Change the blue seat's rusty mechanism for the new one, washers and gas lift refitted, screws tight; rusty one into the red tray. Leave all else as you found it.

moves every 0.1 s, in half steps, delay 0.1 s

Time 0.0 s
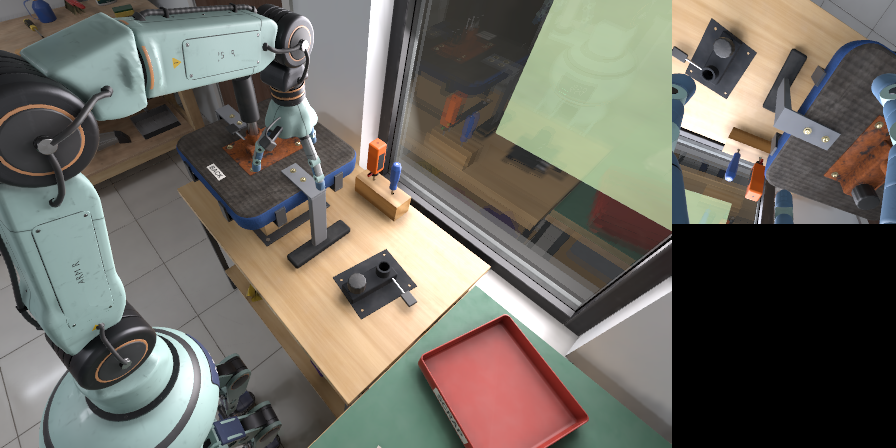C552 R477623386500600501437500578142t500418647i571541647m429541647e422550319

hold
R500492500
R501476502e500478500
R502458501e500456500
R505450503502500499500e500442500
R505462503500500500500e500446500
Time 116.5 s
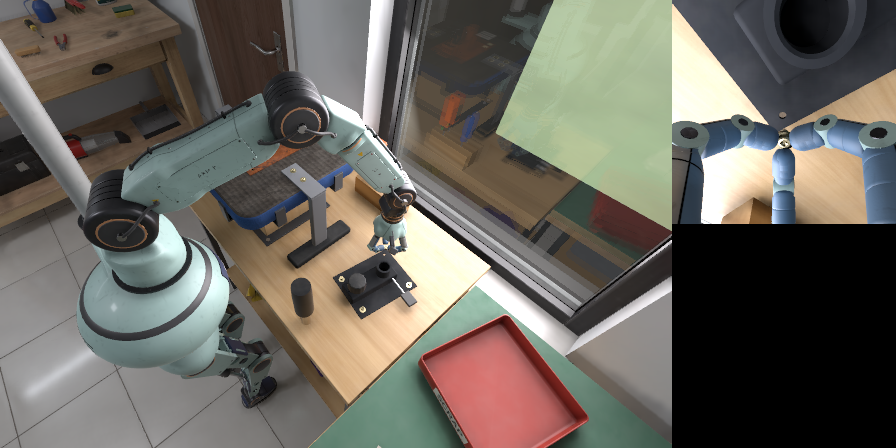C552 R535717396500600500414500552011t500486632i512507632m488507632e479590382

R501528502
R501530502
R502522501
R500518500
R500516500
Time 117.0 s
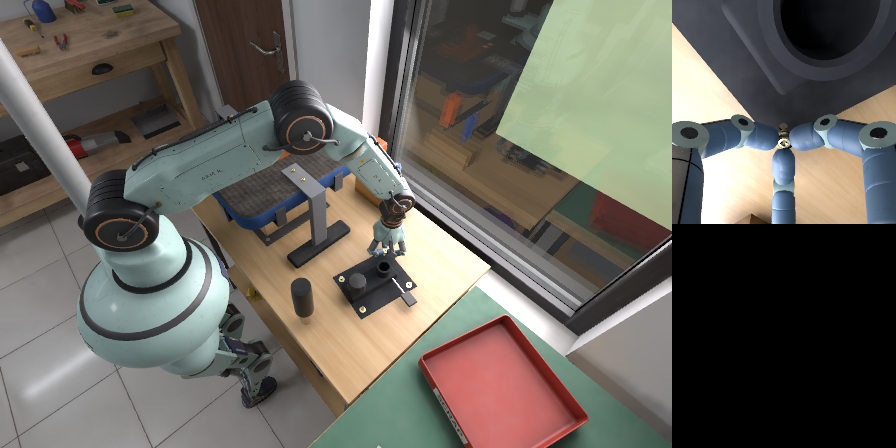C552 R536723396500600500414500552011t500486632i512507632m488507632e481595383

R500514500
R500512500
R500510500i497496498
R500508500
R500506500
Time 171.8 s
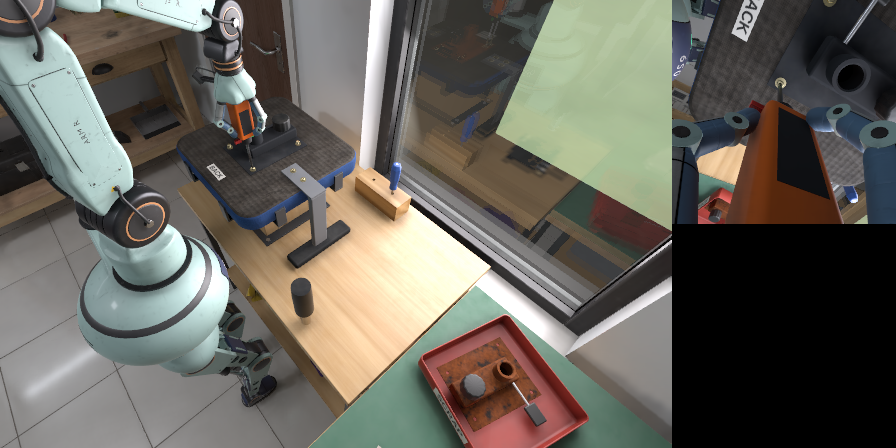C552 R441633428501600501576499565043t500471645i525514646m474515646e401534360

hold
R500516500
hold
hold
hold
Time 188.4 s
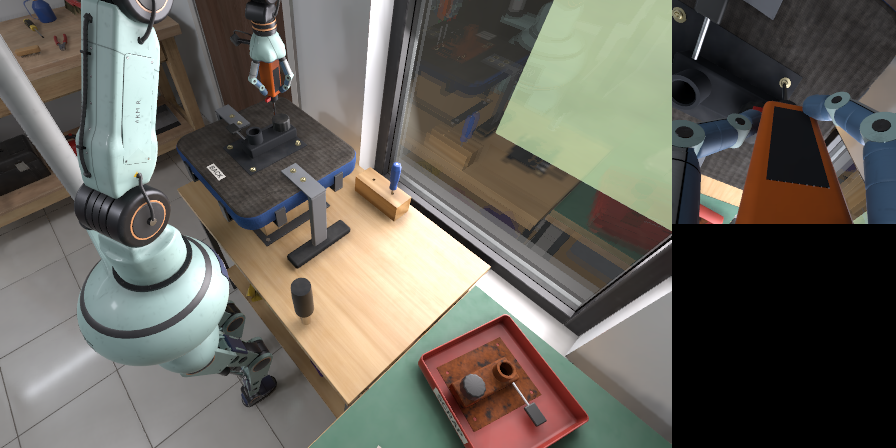C552 R454634475498600500575501566040t500474645i532506645m482517645e419547400

R499496502500502500500i458495481m521475484
R499494502500490500500
R499492502501476502500
R501488502501468502500
R501488502500466500500
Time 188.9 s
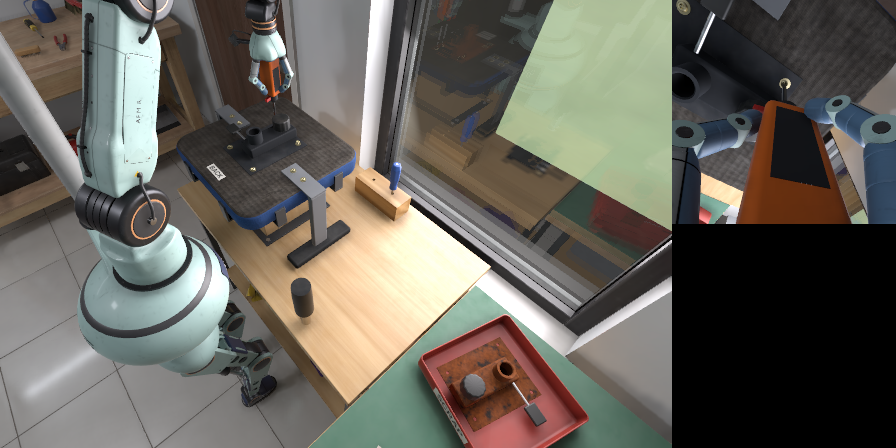C552 R453633475498600500567502574040t500474645i530510646m478513645e419547400

R500486500500466500500i462490480m527481481
R499482498500470500500i465487481m531483481
R499482498500482500500i469482480m534487480
Ri472480481m536489480
hold
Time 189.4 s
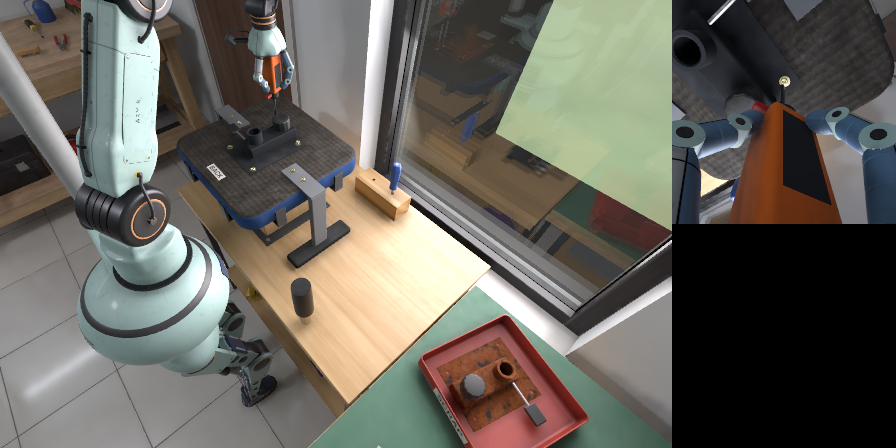C552 R454630475498600500543501590039t500474645i523515646m472508646e419546400

hold
Ri469483481m533486481
hold
R502492501500504500500
R509476502500510500500i468484481
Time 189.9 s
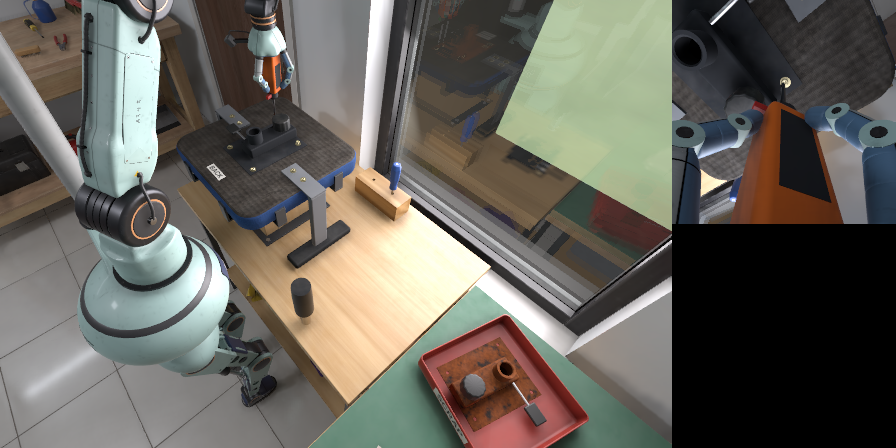C552 R453631475498600499543502590039t500474645i525513646m474510646e419547400

R522474504501526498500
R538488508501546498500
R555500495501550498500
R569504470501542498500
R564502440501528498500
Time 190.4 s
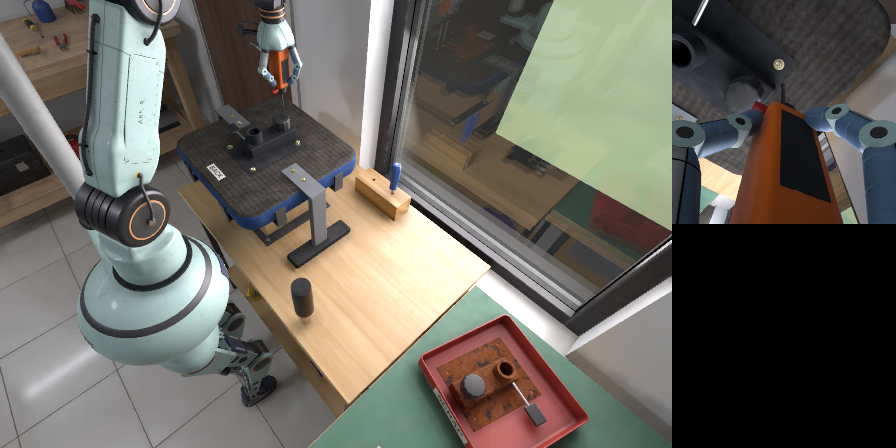C552 R461628476499600500568500574039t500474645i525513646m473510646e422548401

R549502416
R524502414
R499502430i468485481m532485481
R488502456
hold
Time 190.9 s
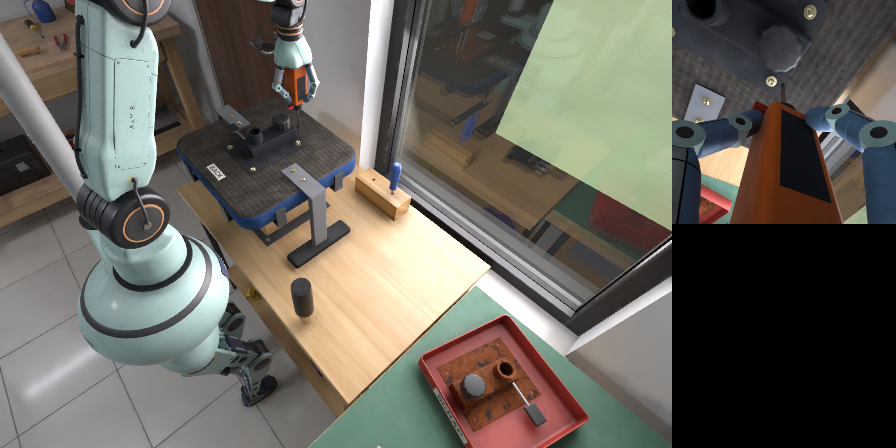C552 R471629457500600501576499565039t500474645i525514646m473510646e422543389

hold
hold
hold
R501502496
R503504495
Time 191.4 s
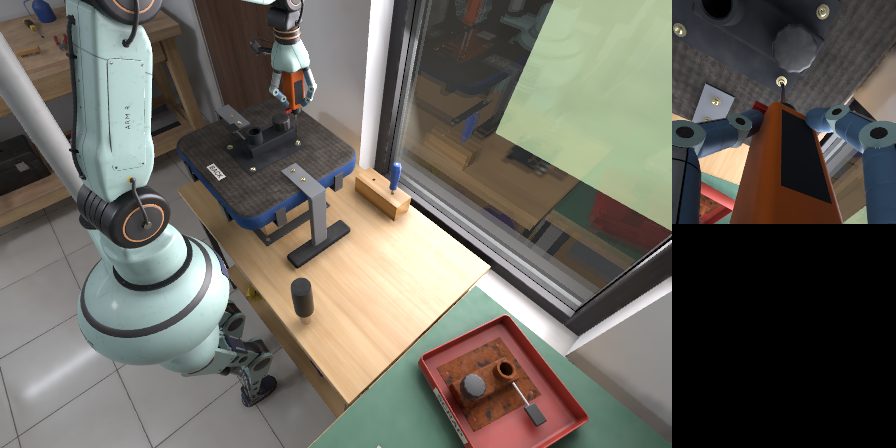C552 R470629455500600501576499565039t500474645i524514646m473509646e421542388

R503504497
R502506499
R500508500
R500508500
R500508500
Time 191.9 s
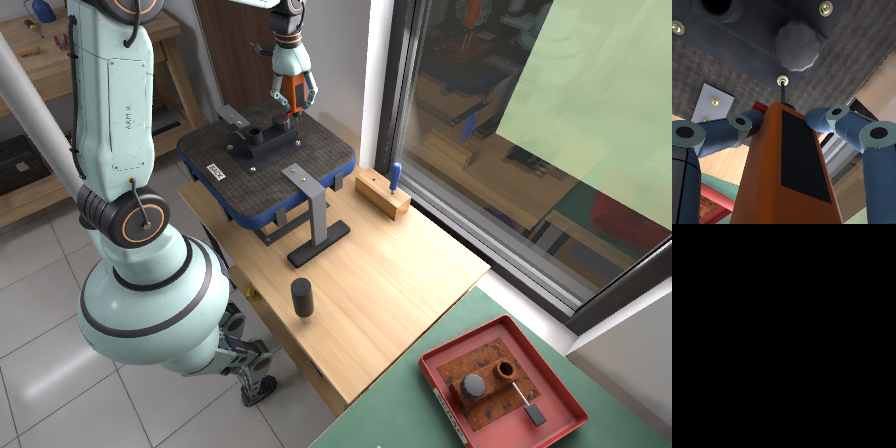C552 R471631454500600501576499565039t500474645i524514646m473509646e421542388

R499508498
hold
R500508500
hold
hold
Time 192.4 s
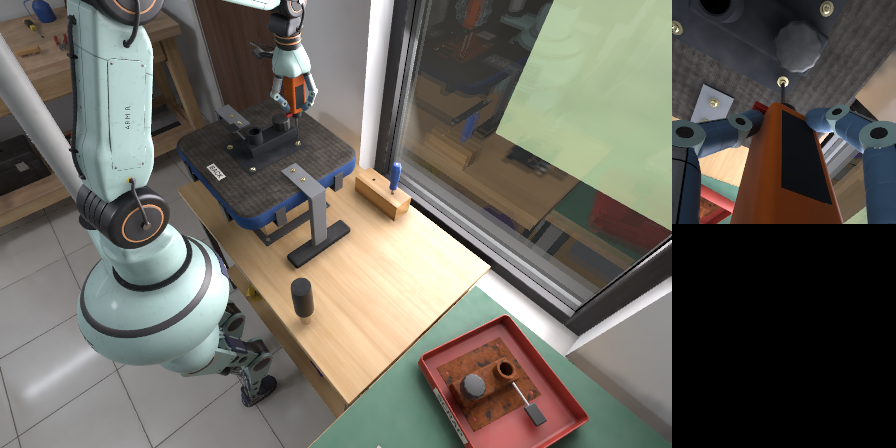C552 R471632454500600501576499565039t500474645i524514646m473509646e421542388

R500512500
R500514500
R500516500
R500518500
hold
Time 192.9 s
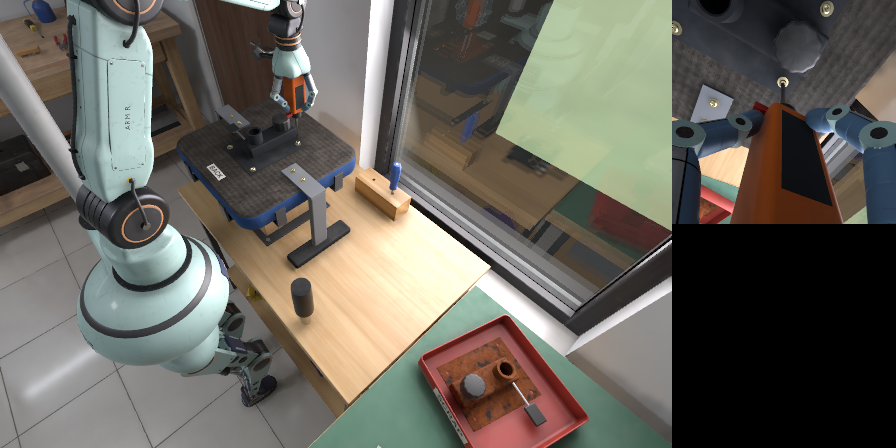C552 R471632454500600501576499565039t500474645i524514646m473509646e421542388

Ri470482482m534487482
hold
R501518502
hold
hold
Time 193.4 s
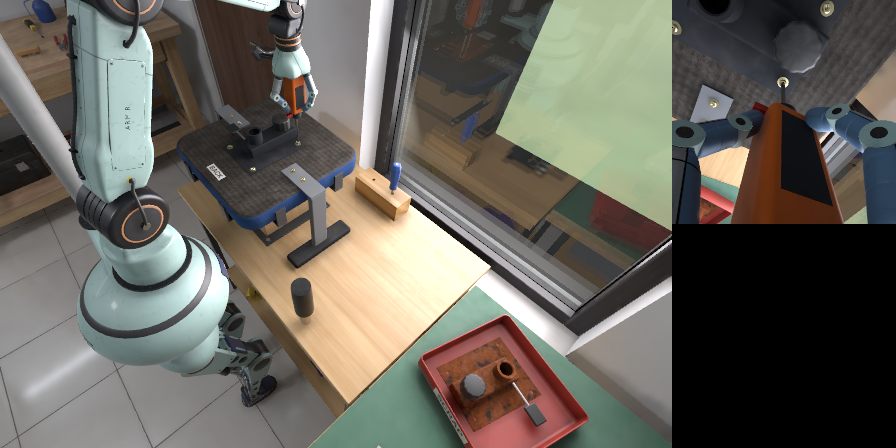C552 R471633454501600501576499565039t500474645i525514646m473510646e421542388

hold
hold
R500516500
hold
hold
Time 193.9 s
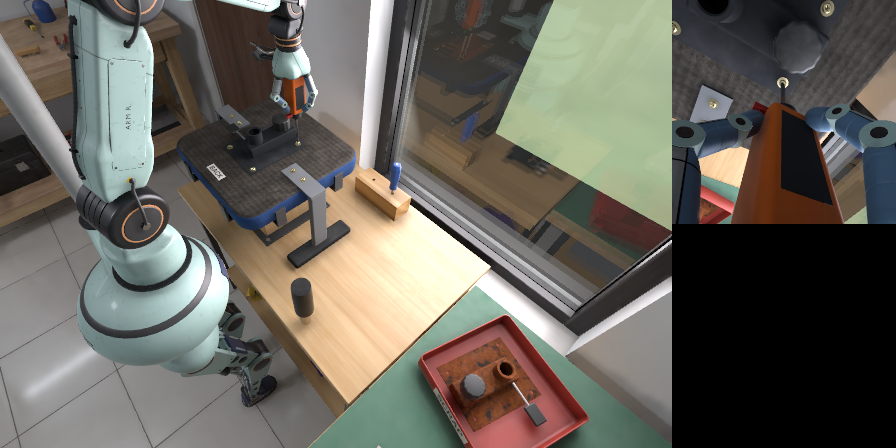C552 R471633454501600501576499565039t500474645i525514646m473510646e421542388

hold
R501516502
hold
R500516500
R500516500
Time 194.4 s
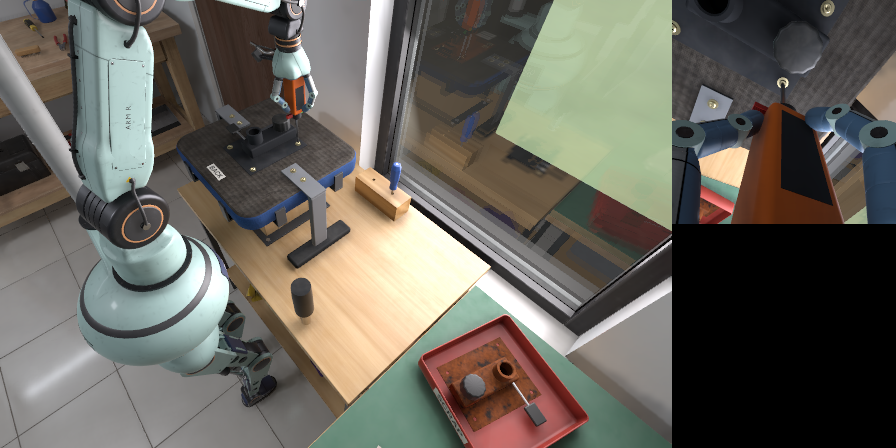C552 R471633454501600501576499565039t500474645i525514646m473510646e421542388

hold
hold
hold
hold
hold
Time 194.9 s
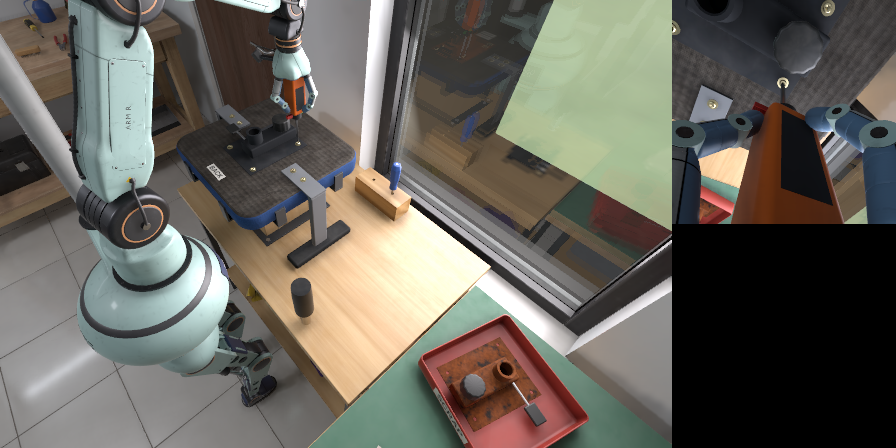C552 R471634454501600501576499565039t500474645i525514646m473510646e422542388

Ri464489481m528481482
Ri458496481m520475484
Ri457497481m519474484
Ri456498481m519473484
hold
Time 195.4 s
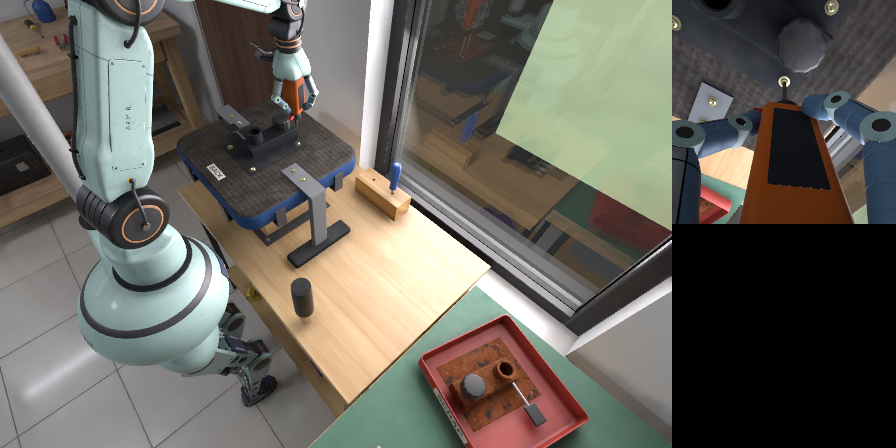C552 R471634453501600501574499567040t500474645i533506645m482516645e421542388

Rt501521490i456499480m519472483
R499504504t501521490i455500480
R499496504500504500500
R499492504500492500500t501521490i454501479
R501490502500478500500
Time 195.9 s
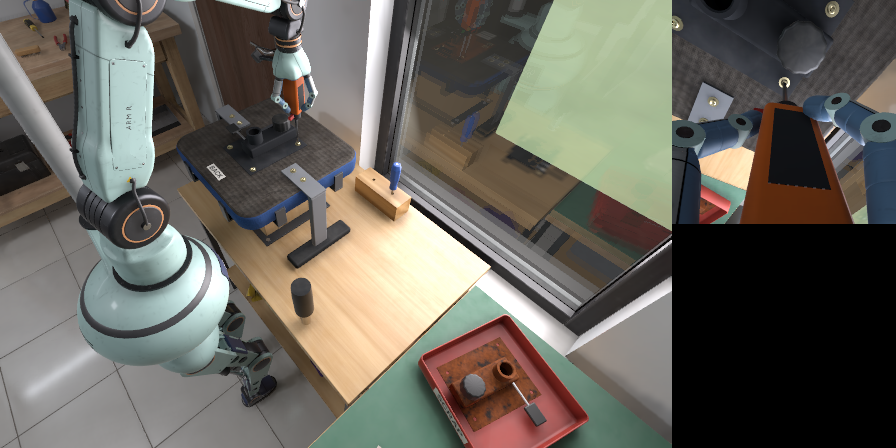C552 R471633454501600500574500568039t500475645i532507646m479511645e421542388

R501488502502470499500
R500486500502468499500
R502484499500468500500
R502482499500470500500t501520490i460493478m527482482
R502482499502484499500i469480481m534491481
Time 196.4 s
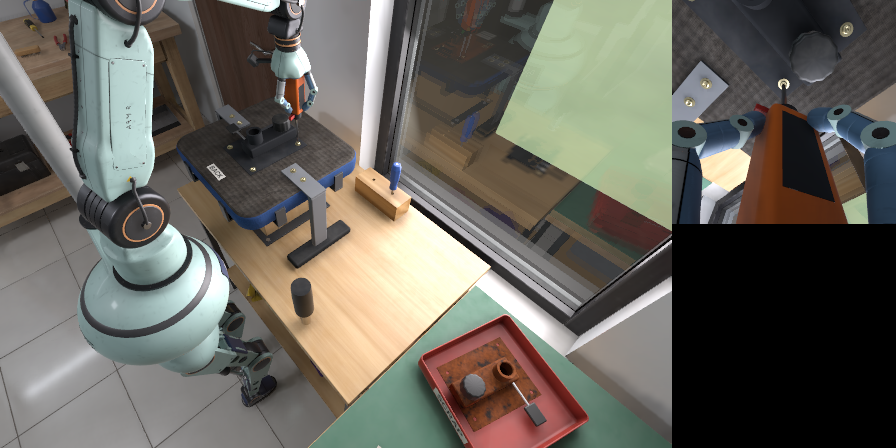C552 R470633454500600500550500587038t500476644i524516646m472505646e421542388

hold
R501482498499502498500
hold
R502498501i469482481m534490481
R509482502
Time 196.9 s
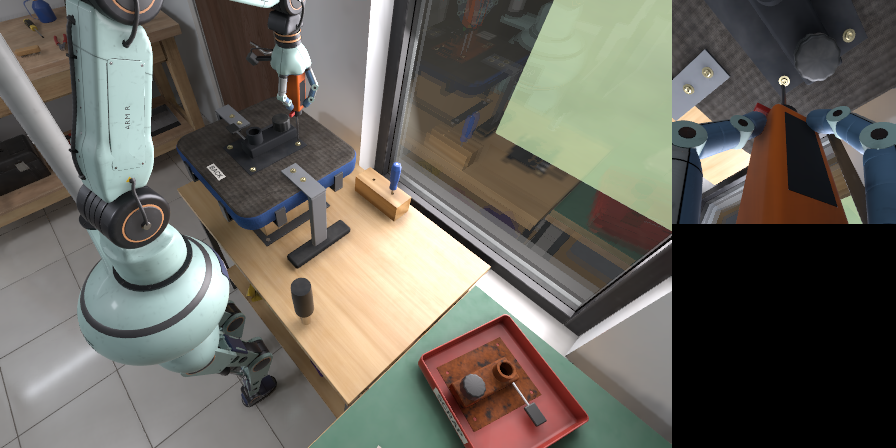C552 R471631454500600501543499590037t500476644i524515646m472505645e421542388

R520466505500502500500
R550474515500508500500
R577492524500512500500
R595500527499514498500
R602502530499514498500
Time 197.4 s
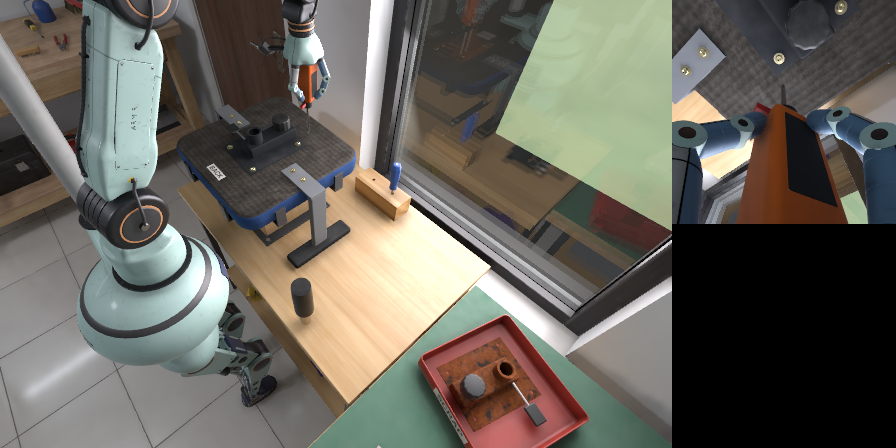C552 R481626457500600501548499588038t500476644i523516646m472505645e426545392

R599508528499514498500i469483481m533489482
R596518525499514498500
R588538517501516498500
R579560507501516498500
R565578496501514496500
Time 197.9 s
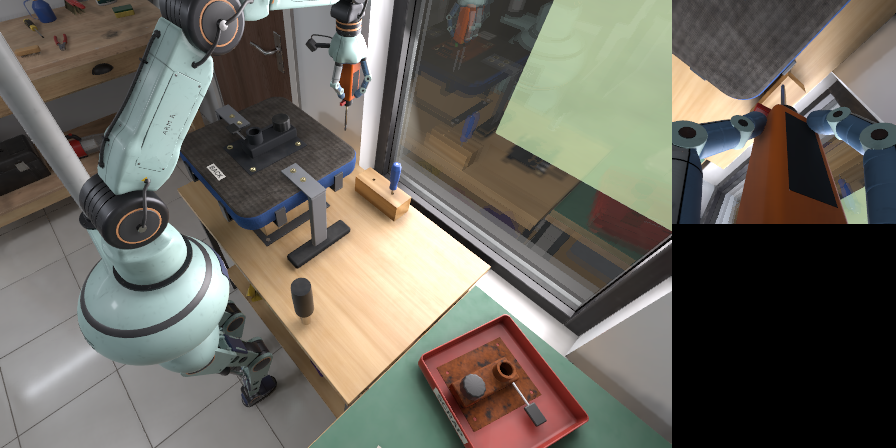C552 R507631464501600500560500580038t500476644i523516646m472505645e445561404

R556588493501514496500
R551588490501516498500i468484481
R551590490499516498500
R551586490499514498500
R545582491501512498500
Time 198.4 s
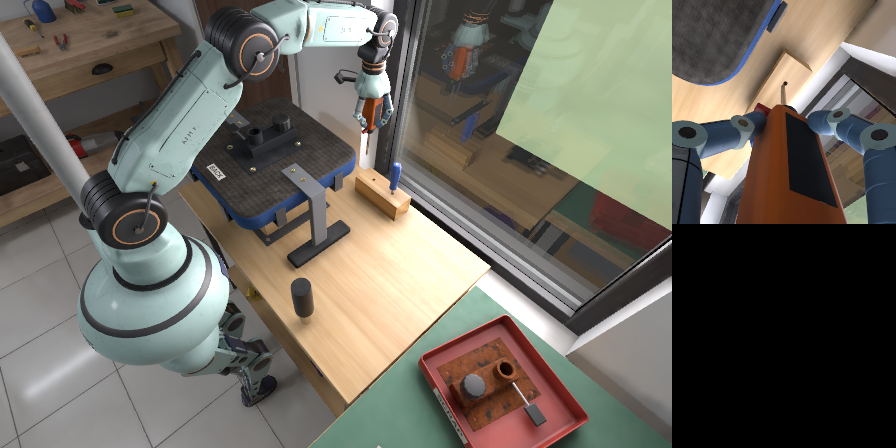C552 R524654462502600499571499571038t500477644i523517646m472505645e457576408

R529568494501508498500
R512550497
R502526499
R500506500
hold
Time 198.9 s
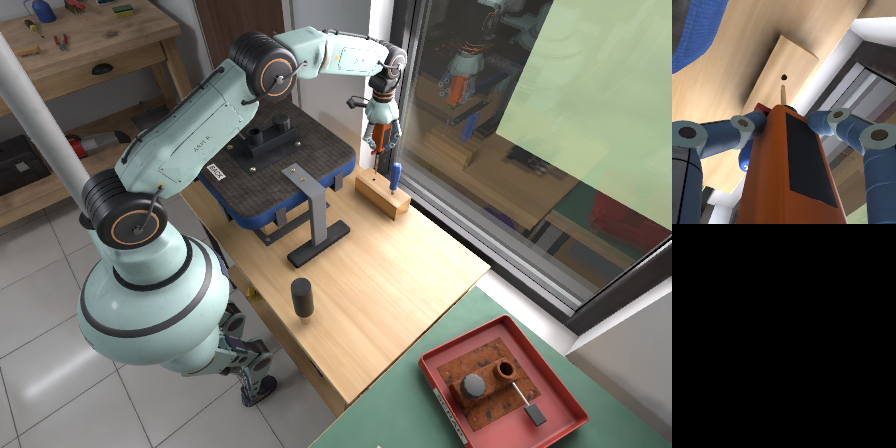C552 R531670460503600499575498567038t500477644i523517646m472505645e463586410

hold
R498510499i468484481m533488482
R498524499502498499500
R498532499502496499500
R498534499
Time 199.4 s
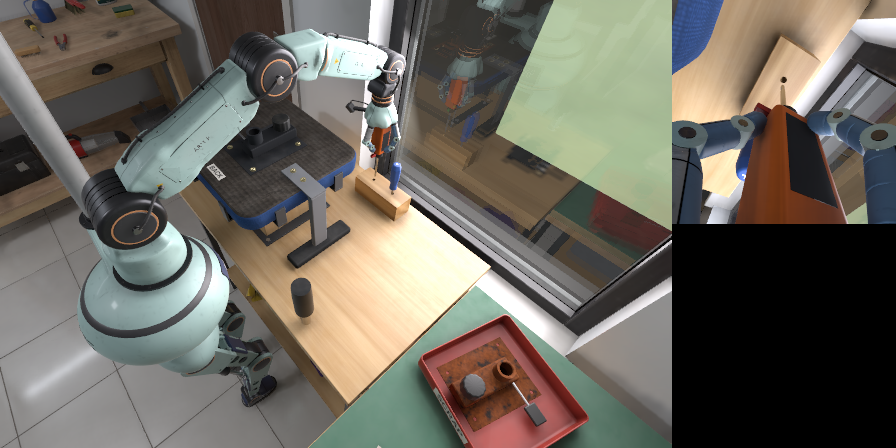C552 R530674460503600500574498567038t500477644i522517646m472504645e463586410

R498540499
R498544499502500499500
R499548498
R499564498i471480481m535492482
R502548499
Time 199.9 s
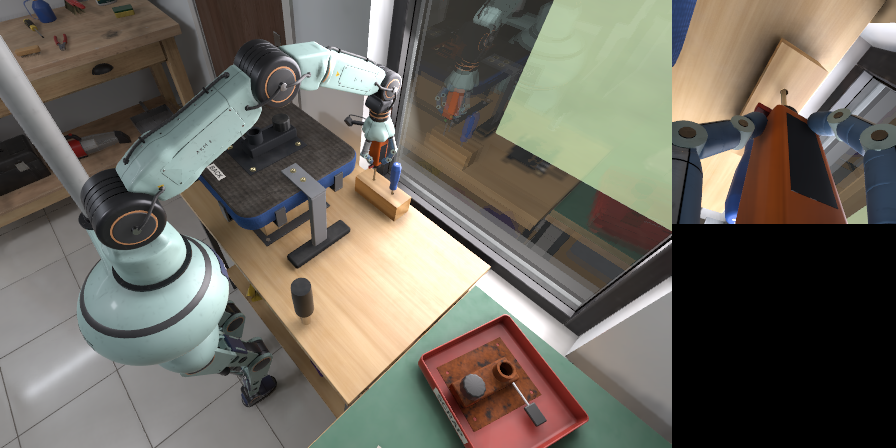C552 R530686460503600501573497568038t500477644i522517646m472504645e464590411

R499534498
R499518498
hold
hold
R500498500
R500500500t500514493i476486487m525490487
